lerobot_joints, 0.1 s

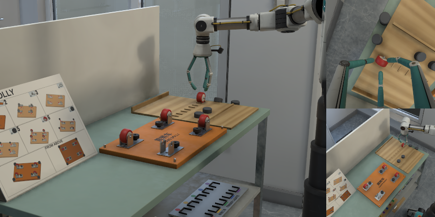R joints 50 67 -53 76 75 -86 -70, 530 -621 80, 0 0 -100, 26 97 0, 46, tips 0 -29 199, 25 15 199, -25 15 200. Torso joints 469. Base. Camera 142 1662 636, 23 -93 -27, -97 -24 0
{"j1.pos": 49.8, "j2.pos": 66.7, "j3.pos": -52.6, "j4.pos": 75.8, "j5.pos": 75.2, "j6.pos": -85.8, "j7.pos": -70.4, "grip.pos": 26, "thumb_x.pos": 0.0, "thumb_y.pos": -29.3, "thumb_z.pos": 199.3, "index_x.pos": 25.1, "index_y.pos": 14.7, "index_z.pos": 199.3, "middle_x.pos": -25.3, "middle_y.pos": 14.9, "middle_z.pos": 199.6, "t1.pos": 468.8, "forward.pos": 0.0, "left.pos": 0.0, "turn_left.pos": 0.0}

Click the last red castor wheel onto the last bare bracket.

{"j1.pos": 49.5, "j2.pos": 66.3, "j3.pos": -52.8, "j4.pos": 75.3, "j5.pos": 75.0, "j6.pos": -85.3, "j7.pos": -70.5, "grip.pos": 26, "thumb_x.pos": 0.0, "thumb_y.pos": -29.2, "thumb_z.pos": 199.2, "index_x.pos": 24.6, "index_y.pos": 14.3, "index_z.pos": 199.2, "middle_x.pos": -25.4, "middle_y.pos": 15.0, "middle_z.pos": 199.5, "t1.pos": 468.8, "forward.pos": -0.1, "left.pos": -0.1, "turn_left.pos": 0.0}
